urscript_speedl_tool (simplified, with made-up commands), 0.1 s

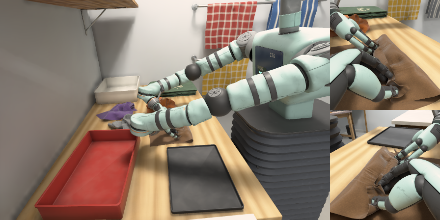R 18 457 848, 70 71 4, 5 0 -100, 20, tips 13 24 104, 18 55 105, 4 57 106. L 22 458 715, 71 71 4, 5 0 -100, 19, tips 12 -25 105, 18 -54 106, 3 -58 106. Base. Camera 1258, -2 43 90, 100 5 0

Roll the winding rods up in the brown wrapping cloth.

right: speedl(in_tool([-0.007, -0.009, -0.010, 0.00, 0.00, 0.00]), a=5)
right: rq_move(138)
right: set_thumb([0.003, 0.027, 0.006])
right: set_index([0.007, -0.024, 0.012])
right: set_middle([0.000, 0.000, 0.000])
left: speedl(in_tool([0.000, 0.000, 0.000, 0.00, 0.00, 0.00]), a=5)
left: rq_move(131)
left: set_thumb([-0.008, -0.020, 0.012])
left: set_index([0.003, -0.037, 0.005])
left: set_middle([0.000, 0.000, 0.000])
set_base([0.000, 0.000, 0.00])
